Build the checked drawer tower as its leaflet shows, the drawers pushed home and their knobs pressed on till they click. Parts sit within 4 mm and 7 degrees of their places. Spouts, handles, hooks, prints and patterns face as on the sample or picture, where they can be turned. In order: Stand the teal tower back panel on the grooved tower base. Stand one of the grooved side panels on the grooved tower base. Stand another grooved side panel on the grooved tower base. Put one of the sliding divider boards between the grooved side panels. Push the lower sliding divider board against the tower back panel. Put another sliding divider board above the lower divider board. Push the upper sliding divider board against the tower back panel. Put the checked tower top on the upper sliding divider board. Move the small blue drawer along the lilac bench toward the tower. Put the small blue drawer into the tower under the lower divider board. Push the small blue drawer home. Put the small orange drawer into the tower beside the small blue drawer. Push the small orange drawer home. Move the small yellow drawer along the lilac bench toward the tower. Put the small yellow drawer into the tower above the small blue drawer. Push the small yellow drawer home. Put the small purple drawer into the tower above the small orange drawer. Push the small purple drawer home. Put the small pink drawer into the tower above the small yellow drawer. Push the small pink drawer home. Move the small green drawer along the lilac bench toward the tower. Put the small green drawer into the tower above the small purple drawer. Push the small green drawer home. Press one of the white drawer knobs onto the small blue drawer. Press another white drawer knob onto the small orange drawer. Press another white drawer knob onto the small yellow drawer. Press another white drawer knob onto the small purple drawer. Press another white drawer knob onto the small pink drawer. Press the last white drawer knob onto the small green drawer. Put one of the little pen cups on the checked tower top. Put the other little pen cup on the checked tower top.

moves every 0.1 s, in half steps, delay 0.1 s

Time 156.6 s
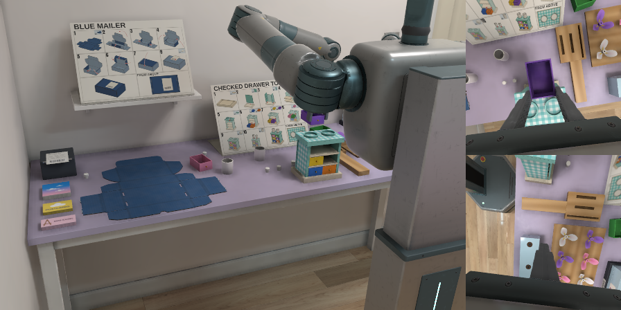C522 R647633684500600500471500596000e724571648 L582632662496599512595500531056e511540618

L553488371
L557502372e539484510
L560514374
L558524376
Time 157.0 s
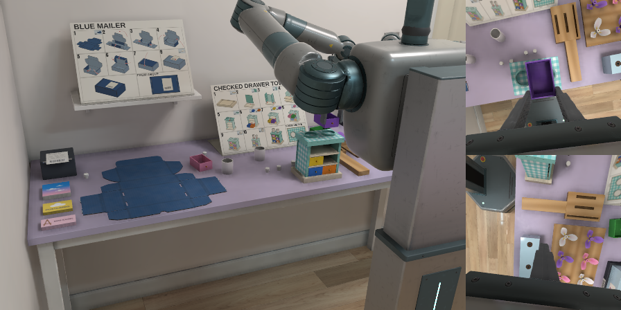C522 R647632684500600500471500596000e724571648 L592629637497599511595500531056e517533619

L554540383
L541566409
L525594437e552564529
L506616470
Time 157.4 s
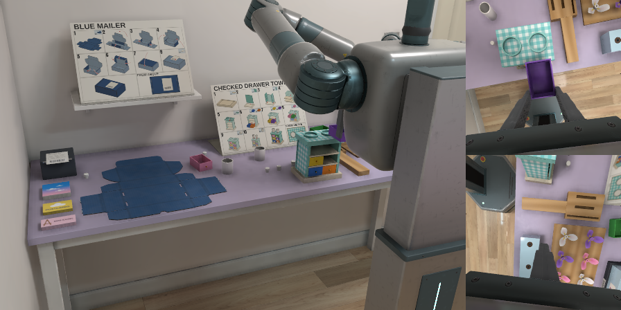C522 R647632684500600500471500596000e724571648 L600636620496599510595500531056e525536622

L492622494
L487610507
L487588513
L488556519502502500500
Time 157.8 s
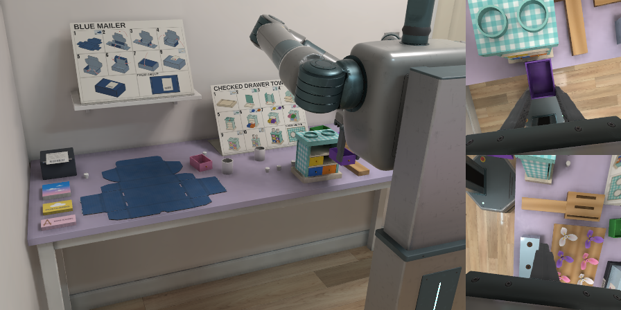C522 R647633684500600500471500596000e724571648 L600658618497600509595500531056e528554626

L489528523
L492510518
hold
hold
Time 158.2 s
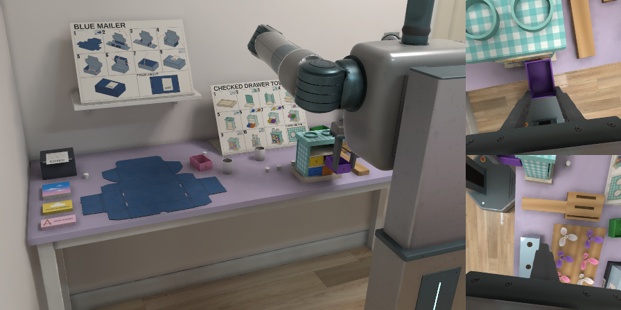C522 R647632684500600500471500596000e724571648 L599664622497599510595500530056e527557626

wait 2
L498496498
L498496500
L497496505
L496498509
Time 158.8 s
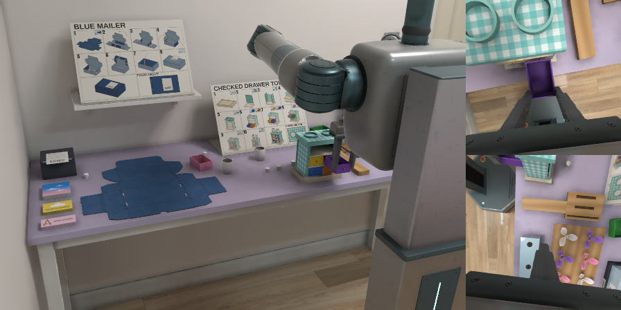C522 R647632684500600500471500596000e724571648 L599664622497599510595500530056e527557626

L493498514
L493498514e498490498
L493498514e498490498
L495498513e498498498
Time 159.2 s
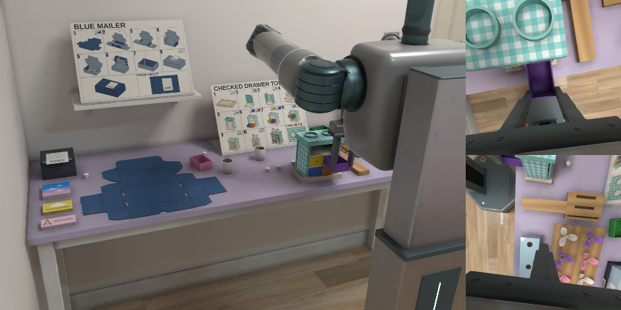C522 R647632684500600500471500596000e724571648 L598664624497599510595500530056e526556626

L496498509e496500499
Le496504499
hold
hold
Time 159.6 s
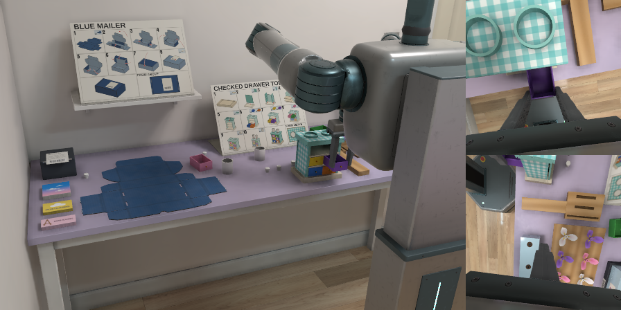C522 R647633684500600500471500596000e724571648 L597664627497599510595500530056e526556626

hold
L495498507
L492498518
L486500536
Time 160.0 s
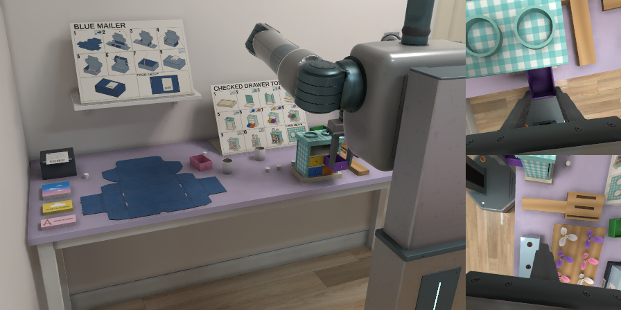C522 R647632684500600500471500596000e724571648 L597664627497599510595500530056e525556626

L482500547
L483500545
L487498534
L492498518
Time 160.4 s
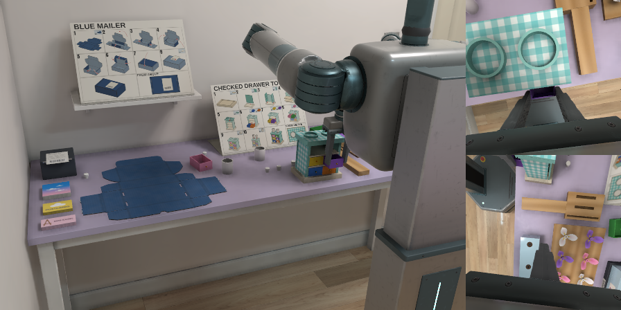C522 R647633684500600500471500596000e724571648 L594664635497599510595500530056e522556625

L495498507502500500507
hold
hold
hold
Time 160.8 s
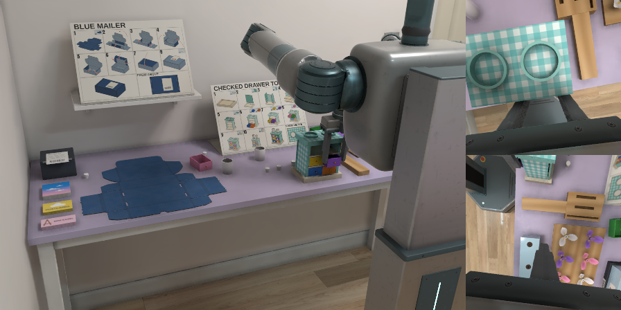C522 R647632684500600500471500596000e724571648 L594664637497599510595500530063e522556625

L499498496
L503498487
L507500478
L509502469507500503500
L509506469515500505500
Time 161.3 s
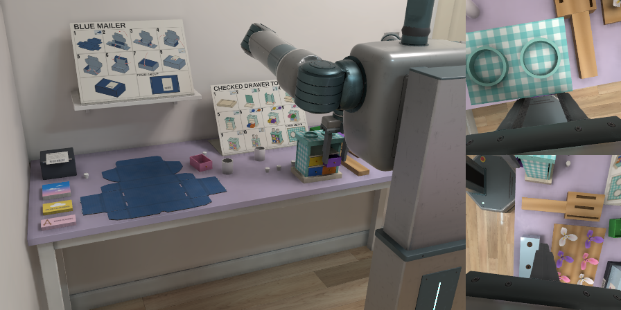C522 R647632684500600500471500596000e724571648 L595664635497599511595500530063e523556625

L504508474520498508500e537496510
L502508481520498508500
L502504489513498505500
hold
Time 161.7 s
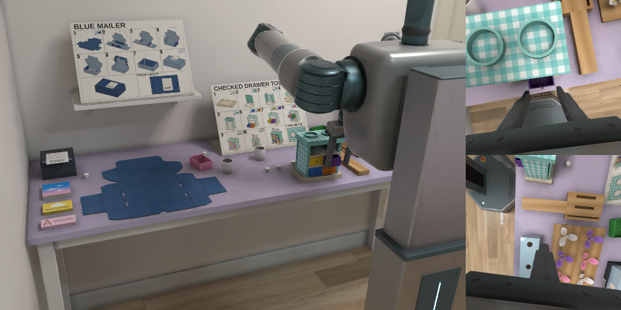C522 R647632684500600500471500596000e724571648 L596665631493598520595500531063e528556626

hold
L498498498502500500467
hold
hold
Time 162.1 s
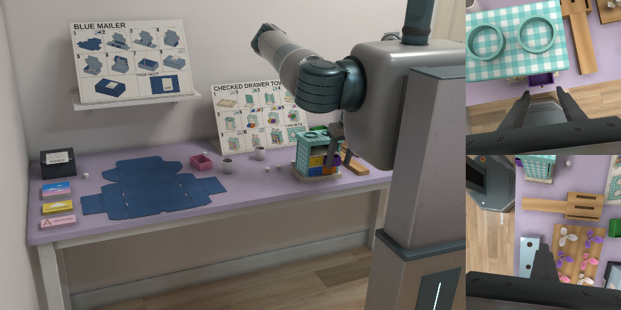C522 R647633684500600500471500596000e724571648 L596666631492597523595500531062e530556627

hold
L498498498
L494498510
L491498523
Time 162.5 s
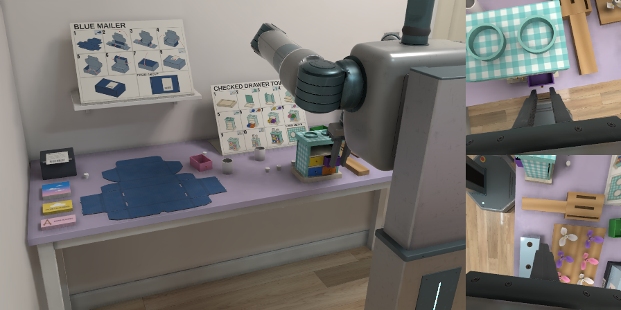C522 R647632684500600500471500596000e724571648 L596666631492597524595500531030e530556627

L486498536
L485498540
L487498534
L491498523
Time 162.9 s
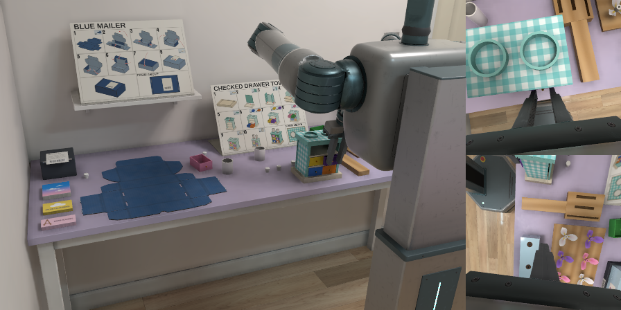C522 R647632684500600500471500596000e724571648 L594666637492597523595500531030e528555626

hold
hold
L500498498500500500500
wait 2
L503496487
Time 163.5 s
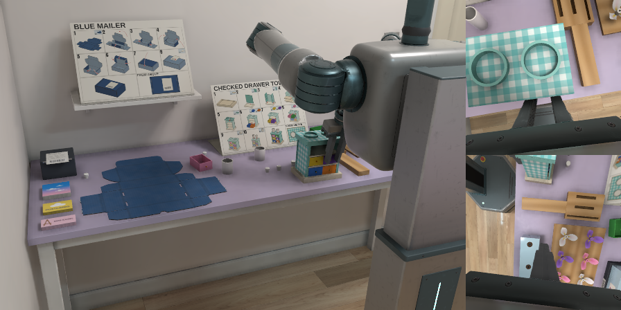C522 R647632684500600500471500596000e724571648 L593666639492597523595500531030e526555626

L504494474
L493490459
L472488451500500500533
L439486446
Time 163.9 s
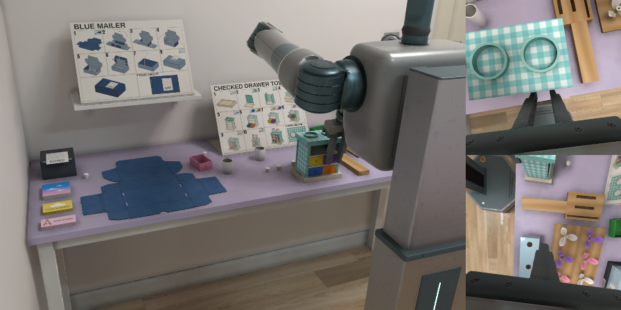C522 R647633684500600500471500596000e724571648 L593665636492597523595500531030e527555626

L409486443e418480473
L388486441e399478463
L377486446e391476453
L372488459e378474441
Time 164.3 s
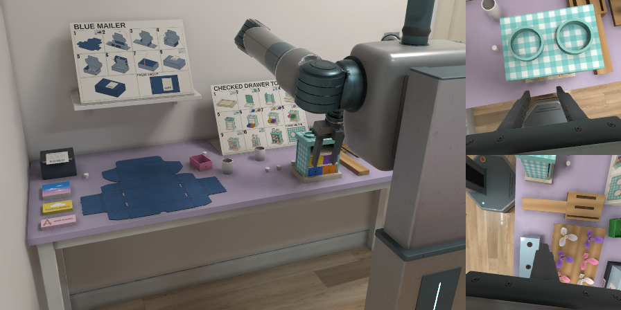C522 R647633684500600500471500596000e724571648 L580663627493597524595500531063e514552622

L368490480e364488426
L366492508e355506410
L369494530e356526399
L371496548e375522399
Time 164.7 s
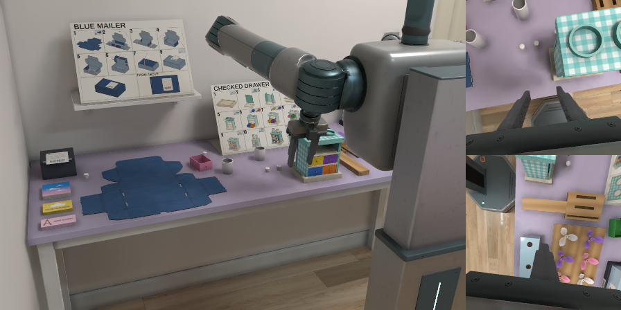C522 R647632684500600500471500596000e724571648 L558661623493597523595500531063e491550610

L376496559e394526403
L379498562500498500500e417514414
L379502562498496500500e434508425
L378504560498492498500e449502436
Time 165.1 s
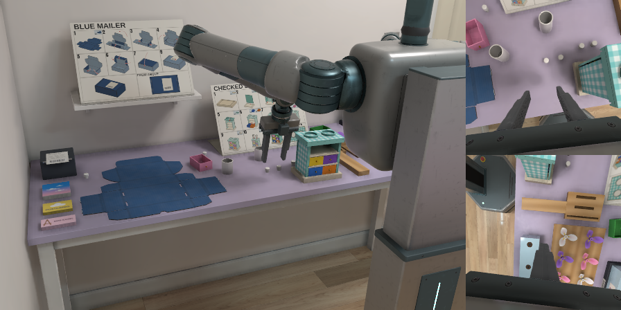C522 R647632684500600500471500596000e724571648 L535661632493597523595500531063e471554592

L378506560496490499500e454522441
L377506556496488499500
L377512552493486497500
L376512551493484497500
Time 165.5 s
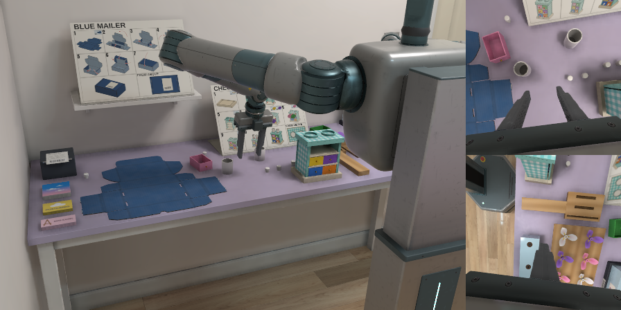C522 R647633684500600500471500596000e724571648 L511662644493598519593500537063e461557579

L376514551493484495500
L378514550493484497500
L380516550493482497500
L397518542493484497500
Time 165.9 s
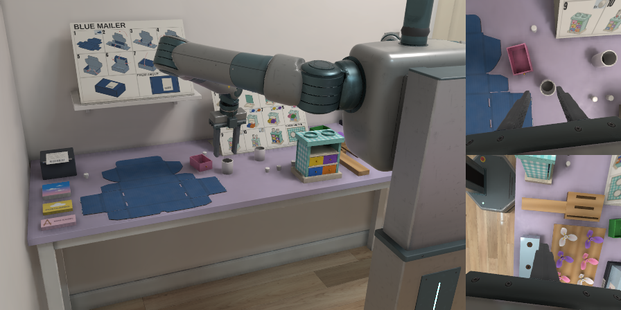C522 R647632684500600500471500596000e724571648 L492665653494599514589499545063e459559577

L417524533493488497500
L449528520
L475530508498496500500
L494522501
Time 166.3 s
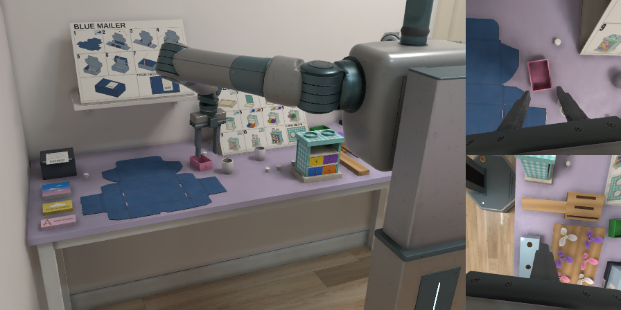C522 R647632684500600500471500596000e724571648 L476670660495600509586500552063e460564580

hold
L502500500502500502500
hold
hold
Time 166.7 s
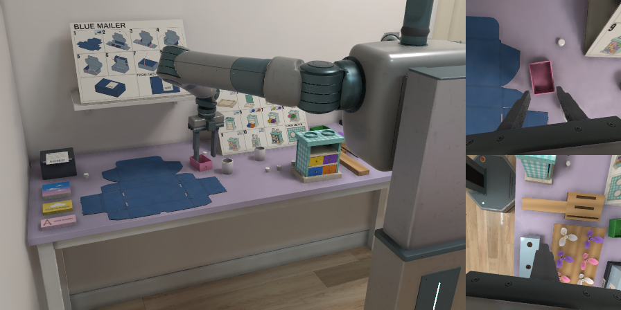C522 R647632684500600500471500596000e724571648 L476672660495599509585500552063e461565580

L500508500
L500520500e509510514
L500534500500500502500
L502538498
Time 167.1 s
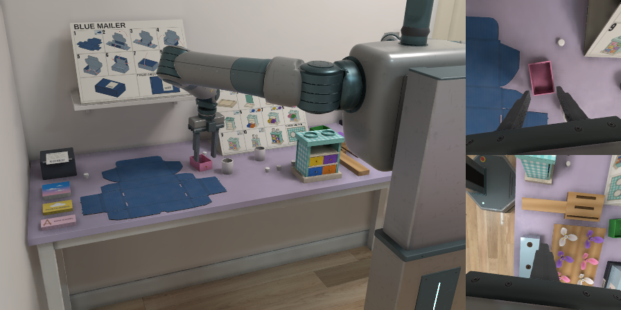C522 R647632684500600500471500596000e724571648 L476673660495599509585500552063e461566580

L502532498
L500518498
L500508498
hold
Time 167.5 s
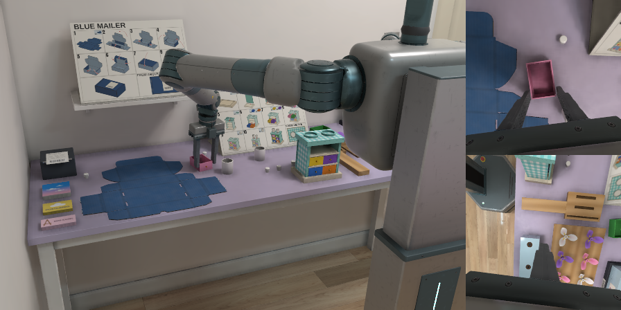C522 R647632684500600500471500596000e724571648 L476679660494599509585501552063e462568582

hold
L502498500500500500491
hold
hold
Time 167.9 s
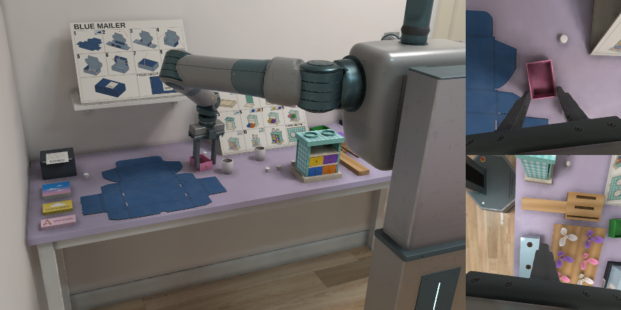C522 R647632684500600500471500596000e724571648 L476680660494599509585500552056e462569582

hold
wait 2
L502484498
L502468498
L503444497
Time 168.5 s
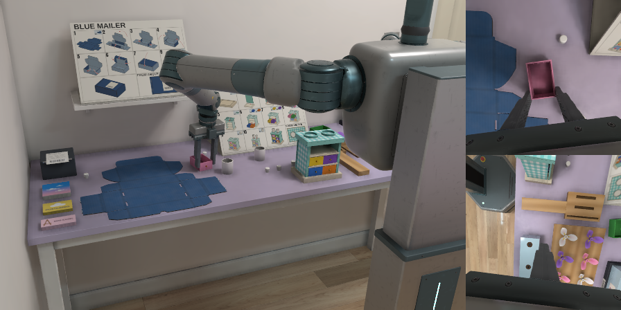C522 R647632684500600500471500596000e724571648 L476679660494599509585500552056e462569582

L510428492500502500500
L535420484500506500500
L562422474500512500500
L589426466500516500500e498450492
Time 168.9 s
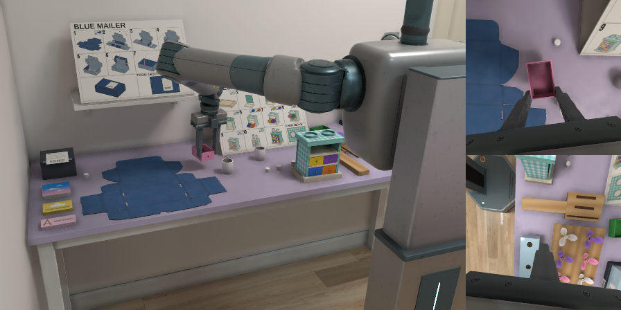C522 R647632684500600500471500596000e724571648 L479667659494599510586500551056e460563579

L599426459500516498500e504448499
L606430453498516498500
L609436449498514498500
L612446440498512500500
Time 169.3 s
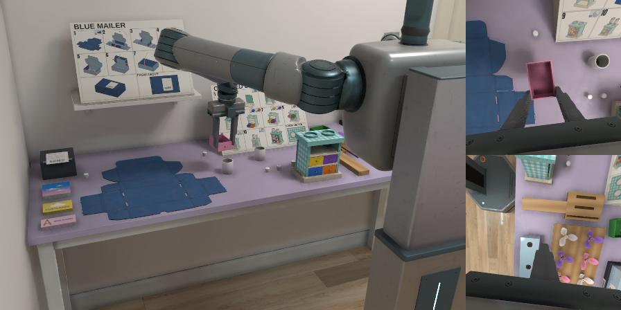C522 R647632684500600500471500596000e724571648 L496654652495599510591500542056e460553578

L612458434500510500500
L612470425
L609482420500504498500e517480521
L608490414
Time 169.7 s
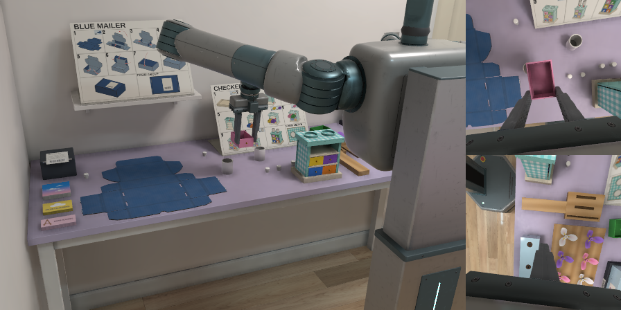C522 R647632684500600500471500596000e724571648 L518647639495599511593500537056e462547580

L605496411498500498500
L605498411
L605500411
L605500411500498498500e553506564
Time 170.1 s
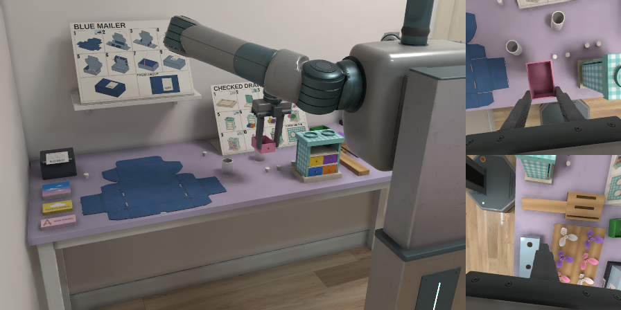C522 R647632684500600500471500596000e724571648 L534647625495599510593501537056e466546585

L607502412e564508574
L612504423e581512586
L619506438498502498500e600518596
L626510467498506498500e619524600
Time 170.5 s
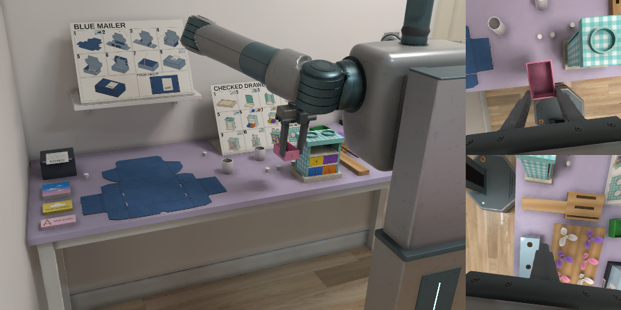C522 R647632684500600500471500596000e724571648 L553647611495599511593500538056e477547597

L629514491498508498500e626526595
L624516515500508498500e625528580
L614516525500508498500e613522565
L587516530502508498500
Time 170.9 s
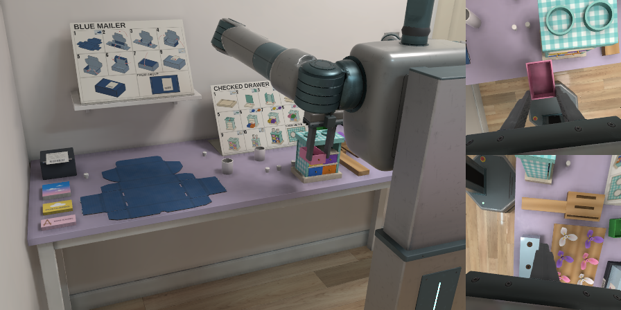C522 R647633684500600500471500596000e724571648 L578650611496599510594501533056e504552617

L557514526
L526512525502504498500
L505508523
L496504517
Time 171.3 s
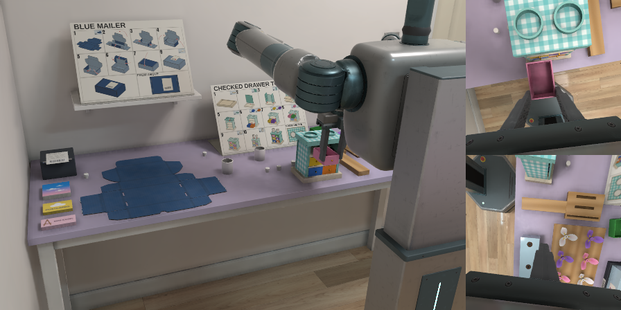C522 R647633684500600500471500596000e724571648 L586653616497599510595500531056e510554621

hold
hold
hold
hold
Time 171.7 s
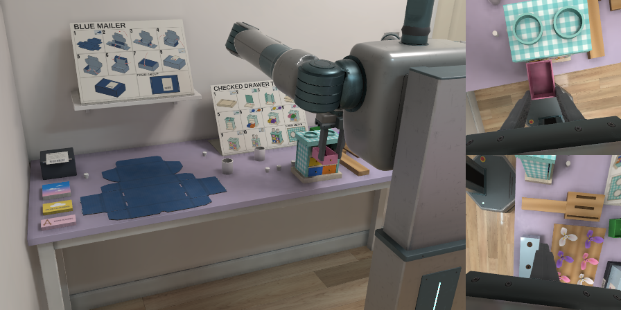C522 R647632684500600500471500596000e724571648 L585653617497599510595500530056e510554620

L498498498500498500500
L498498500
L497498505
L496498509
L494498512
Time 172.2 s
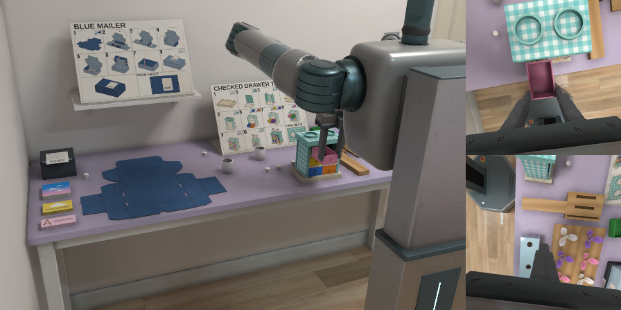C522 R647632684500600500471500596000e724571648 L585653618497599510595500531056e509554620

L493498514
L493498514
L493498514
hold
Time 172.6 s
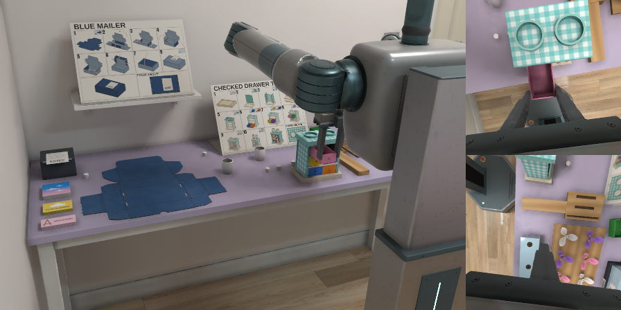C522 R647632684500600500471500596000e724571648 L584653621497599510595500531056e508554620

hold
hold
hold
L496500509
L490500521
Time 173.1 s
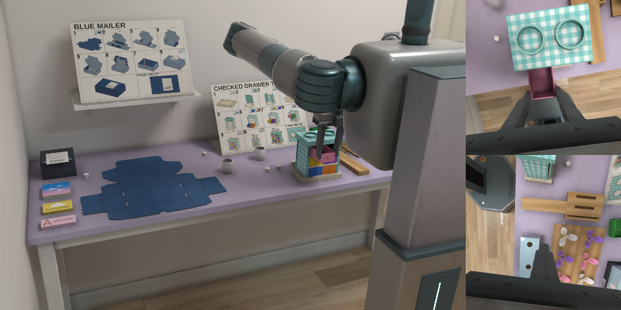C522 R647632684500600500471500596000e724571648 L584653622497599510595500531056e508554620

L486500538500498500500
L482498547
L484498547
L486498536
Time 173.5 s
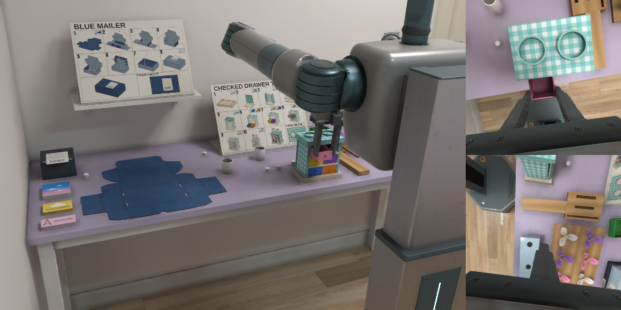C522 R647632684500600500471500596000e724571648 L581653629497599509595500532056e505554618

L490498521
L495498507502500500507
hold
hold
